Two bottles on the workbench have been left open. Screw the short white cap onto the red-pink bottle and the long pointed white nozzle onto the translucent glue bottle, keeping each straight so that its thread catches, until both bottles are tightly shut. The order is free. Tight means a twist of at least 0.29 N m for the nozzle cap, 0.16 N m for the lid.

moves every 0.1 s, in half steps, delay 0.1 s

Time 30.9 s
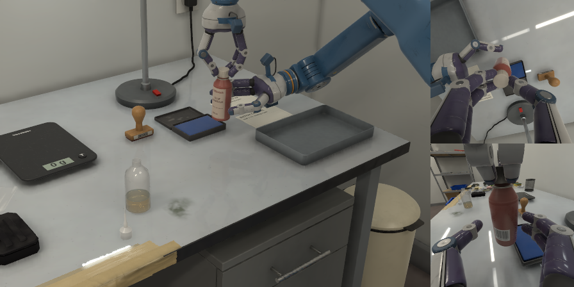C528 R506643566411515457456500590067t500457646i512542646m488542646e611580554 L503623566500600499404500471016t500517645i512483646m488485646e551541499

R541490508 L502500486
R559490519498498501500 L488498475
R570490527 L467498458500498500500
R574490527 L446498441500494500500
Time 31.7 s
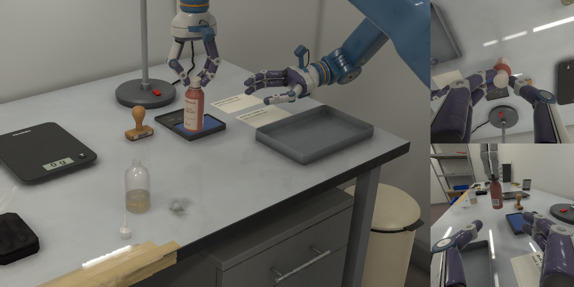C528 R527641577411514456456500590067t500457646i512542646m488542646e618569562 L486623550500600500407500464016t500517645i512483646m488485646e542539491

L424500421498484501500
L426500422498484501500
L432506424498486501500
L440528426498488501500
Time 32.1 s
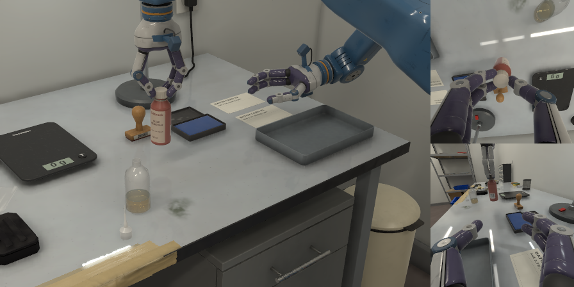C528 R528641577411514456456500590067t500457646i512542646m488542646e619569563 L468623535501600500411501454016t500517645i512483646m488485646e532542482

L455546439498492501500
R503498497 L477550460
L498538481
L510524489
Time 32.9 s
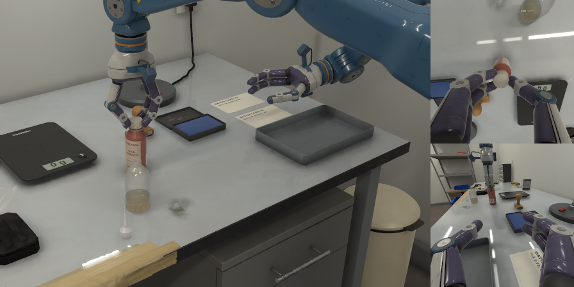C528 R528641577411514456456500590067t500457646i512542646m488542646e619569564 L459635526501600500414500449016t500517645i512483646m488485646e524552478

hold
hold
hold
hold
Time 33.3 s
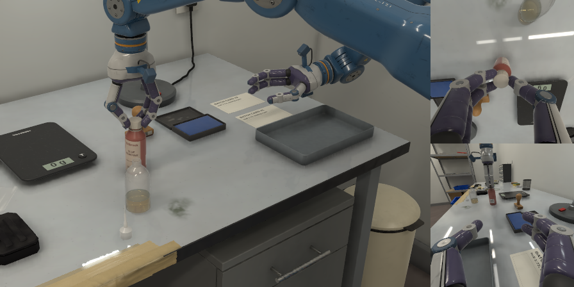C528 R528641577411514456456500590067t500457646i512542646m488542646e619569564 L459635526500600500414500449016t500517645i512483646m488485646e524553478

L515502489
hold
hold
hold
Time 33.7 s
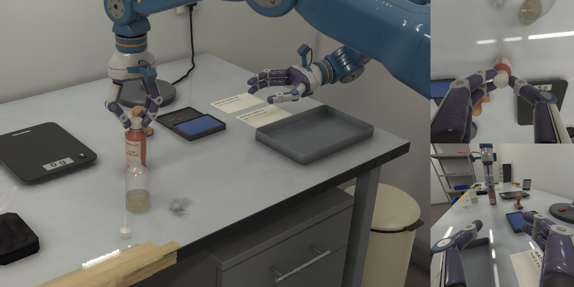C528 R528641577411514456456500590067t500457646i512542646m488542646e619569564 L459635527500600500414500449016t500517645i512483646m488485646e525552478

hold
L512506488
L512508488
L512500488
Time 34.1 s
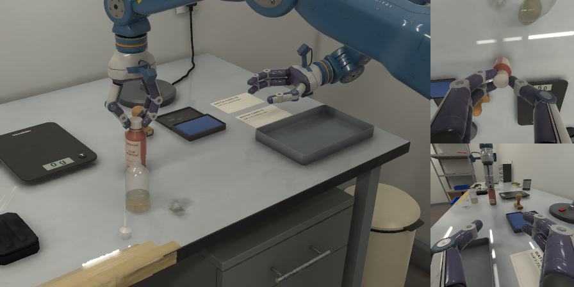C528 R528641577411514456456500590067t500457646i512542646m488542646e619569564 L459635527500600500414500449016t500517645i512484646m488485646e525552478

hold
hold
hold
hold
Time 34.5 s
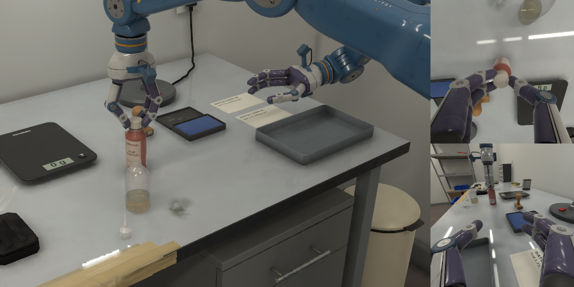C528 R528641577411514456456500590067t500457646i512542646m488542646e619569564 L459635527501600500414500449016t500517645i512483646m488485646e525552478

hold
L512502488t500482493i500517493m500513496
Lt500492497i500508497m500505498
L514502487t500501500i500499500m500499500
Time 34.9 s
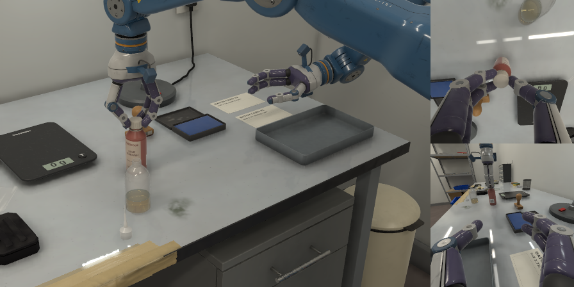C528 R528641577411514456456500590067t500457646i512542646m488542646e619569564 L459635527500600500414500449016t500517645i512483646m488484646e525552478

Lt500503500i500497500m500497500
Lt500504500i500495500m500496500
Lt500514500i500485500m500485500
Lt500516500i500484500m500483500
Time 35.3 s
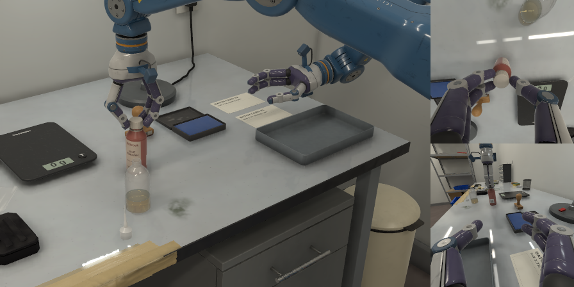C528 R528641577411514456456500590067t500457646i512542646m488542646e619569564 L459635526501600500414500449024t500521645i512479647m488481646e525552478

Lt500511500i500489500m500488500
Lt500504500i500496500
hold
hold
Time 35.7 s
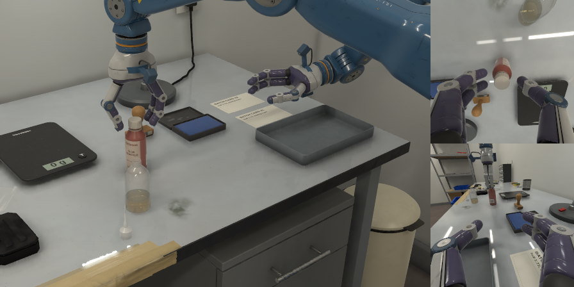C528 R528641577411514456456500590067t500457646i512542646m488542646e619569564 L459635526501600500414500449051t500534645i512467647m488467646e525552478

hold
L510500489
L512484488499494498500
L511462486499484498500
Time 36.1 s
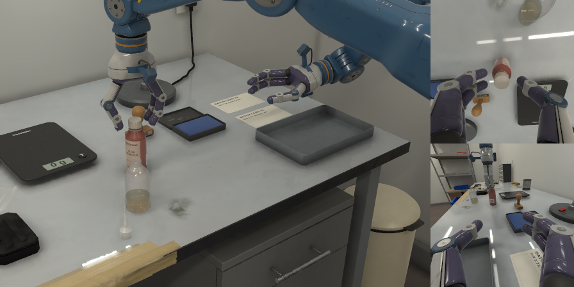C528 R528641577411514456456500590067t500457646i512542646m488542646e619569564 L459635526501600500414500449050t500534645i512467647m488467646e525552478

L510448473498452501500
L510446456498414501500
L510464436500390500500
L509490423500388500500
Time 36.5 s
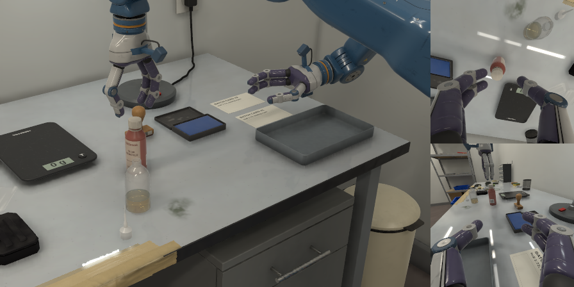C528 R528641577411514456456500590067t500457646i512542646m488542646e619569564 L459624522500600500444500417050t500534645i512467647m488467646e525545474

L504504419498386501500
L503510420497384499500
L503512421497386499500
L504512419498384501500
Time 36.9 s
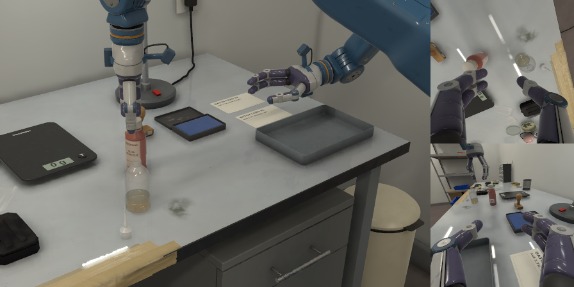C528 R528641577411514456456500590067t500457646i512542646m488542646e619569564 L459626507500600500523500403050t500534645i512467647m488467646e524538461

L505510421498388501500
L504512419498384501500
L504512419497384499500
L506512418497386499500
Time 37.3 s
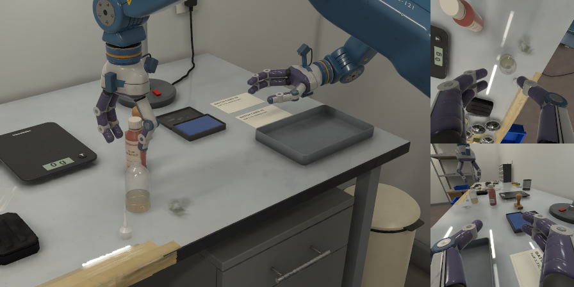C528 R528641577411514456456500590067t500457646i512542646m488542646e619569564 L459629491500600500587500450050t500534645i512467647m488467646e522536445

L507514420498388501500
L508516422498388501500
L508526426497388499500
L507538433497394499500
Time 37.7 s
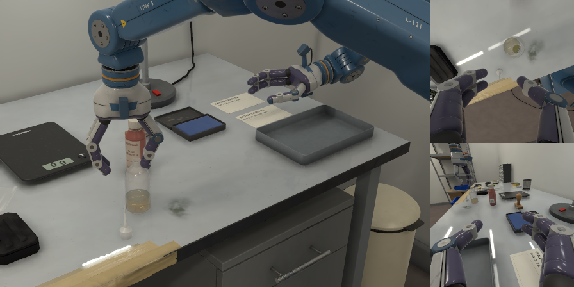C528 R528641577411514456456500590067t500457646i512542646m488542646e619569564 L460633477500600501596500529050t500534645i512467647m488467646e521540428

L506546451497426499500
L508544470497466499500
L509528485
hold
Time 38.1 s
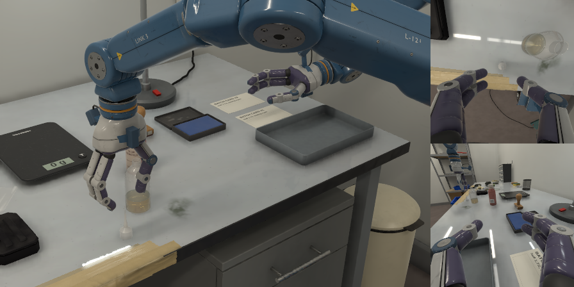C528 R528641577411514456456500590067t500457646i512542646m488542646e619569564 L460643470501600500575499567050t500534645i512467647m488467646e519547421

hold
L508494490
Lt500497500i500504500m500503500
L508504490500500500500t500498500i500501500m500501500
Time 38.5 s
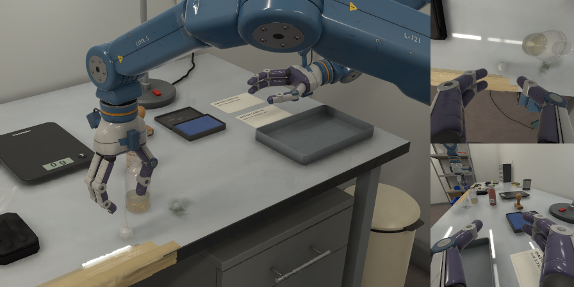C528 R528641577411514456456500590067t500457646i512542646m488542646e619569564 L460643470501600499575500566050t500534645i512467647m488467646e519547421

L509516491t500492499i500507499m500506500
L510530493t500495500i500505500m500504500
L508542494t500495500i500505500m500504500
L508548494t500496500i500504500m500504500
